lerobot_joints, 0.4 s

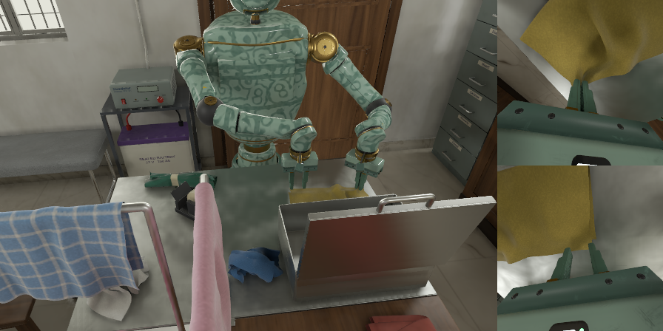R joints 82 -11 -95 68 105 -99 109, 437 122 24, 1 0 -100, 5 -100 0, 32. L joints 31 45 -24 107 100 -133 37, 444 333 16, 0 1 -100, -67 -75 -1, 2. Torso joints 291. Base. Camera 1332 -43 769, -81 0 -59, 2 100 -3
{"right_j1.pos": 81.7, "right_j2.pos": -11.0, "right_j3.pos": -94.8, "right_j4.pos": 68.3, "right_j5.pos": 104.6, "right_j6.pos": -99.5, "right_j7.pos": 108.6, "right_grip.pos": 29, "left_j1.pos": 31.0, "left_j2.pos": 44.8, "left_j3.pos": -24.1, "left_j4.pos": 107.0, "left_j5.pos": 99.7, "left_j6.pos": -133.2, "left_j7.pos": 37.3, "left_grip.pos": 2, "t1.pos": 291.5, "forward.pos": 0.0, "left.pos": 0.0, "turn_left.pos": 0.0}

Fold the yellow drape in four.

{"right_j1.pos": 80.9, "right_j2.pos": -11.2, "right_j3.pos": -95.0, "right_j4.pos": 67.4, "right_j5.pos": 103.6, "right_j6.pos": -98.7, "right_j7.pos": 107.5, "right_grip.pos": 29, "left_j1.pos": 30.9, "left_j2.pos": 44.7, "left_j3.pos": -24.1, "left_j4.pos": 106.9, "left_j5.pos": 99.5, "left_j6.pos": -133.2, "left_j7.pos": 37.2, "left_grip.pos": 3, "t1.pos": 291.4, "forward.pos": 0.0, "left.pos": 0.2, "turn_left.pos": 0.0}
